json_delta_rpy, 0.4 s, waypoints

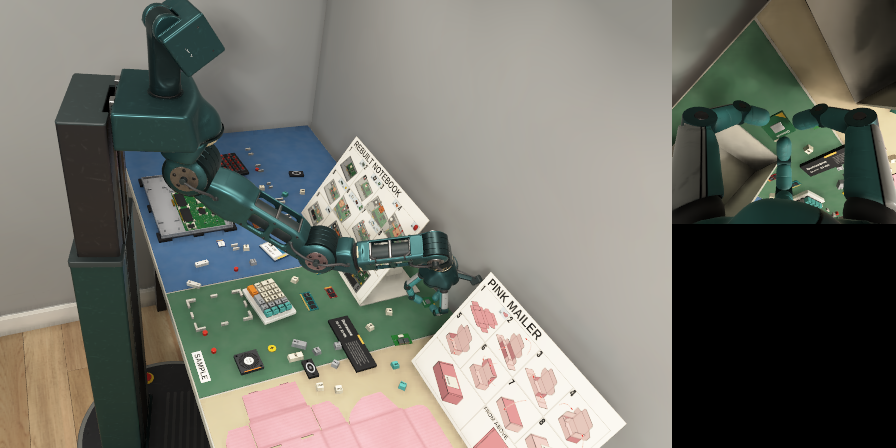R 668 -121 78, 0 0 -100, -79 -61 0, 32, tips 0 -27 137, 17 10 135, -22 13 137. Base. Camera 104 -1123 1139, 22 76 -61, 98 -17 14

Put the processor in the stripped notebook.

{"arm": {"position": {"x": 0.0, "y": 0.0, "z": 41.6}, "grip": 0.11, "thumb": {"thumb_x": 0.0, "thumb_y": 2.7, "thumb_z": -1.9}, "index": {"index_x": 0.1, "index_y": 0.1, "index_z": -0.1}, "middle": {"middle_x": 4.0, "middle_y": -3.0, "middle_z": -3.0}}, "base": {"forward": -0.3, "left": 0.0, "turn_left": 0.0}}
